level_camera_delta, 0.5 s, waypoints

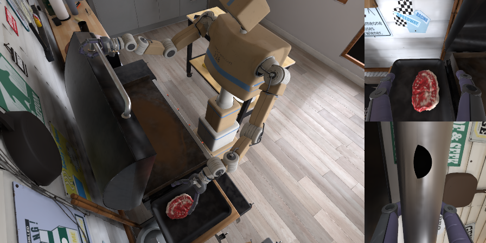R -475 562 811, -87 -15 -48, 13 -99 7, 0, tips 0 -14 143, 0 -3 141. L 9 973 239, -65 64 -41, -53 0 84, 126, tips 0 75 146, 0 -74 147. Camera 2056, 1 82 58, 100 -1 0

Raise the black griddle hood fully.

R463496480504499495517t500494503i500521507 L501499501500500500500
